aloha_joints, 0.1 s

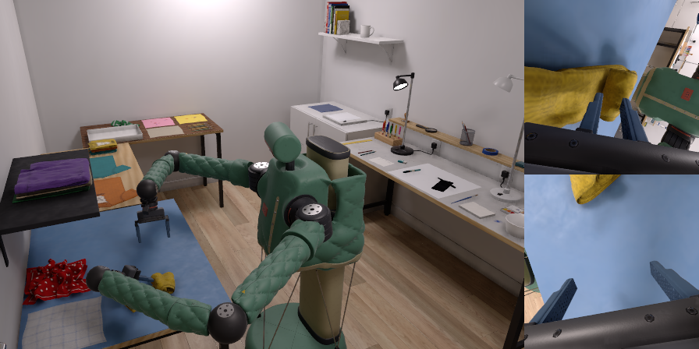R joints 87 56 -80 125 98 -80 -16, 630 -155 106, 2 31 -95, 100 -9 -1, 110. L joints 80 35 -83 88 136 -104 -9, 705 83 52, -78 -28 -57, -53 -20 82, 27. Torso joints 463. Base. Camera 838 1439 1065, -38 -84 -40, -91 41 0
[1.388, 0.605, -1.441, 1.545, 2.365, -1.823, -0.153, 0.24, 1.521, 0.970, -1.390, 2.176, 1.714, -1.399, -0.278, 1.00, 0.463, 0.000, 0.000, 0.000]

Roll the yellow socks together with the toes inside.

[1.423, 0.610, -1.433, 1.556, 2.315, -1.821, -0.148, 0.30, 1.521, 0.970, -1.390, 2.177, 1.713, -1.399, -0.277, 1.00, 0.463, 0.000, 0.000, 0.000]
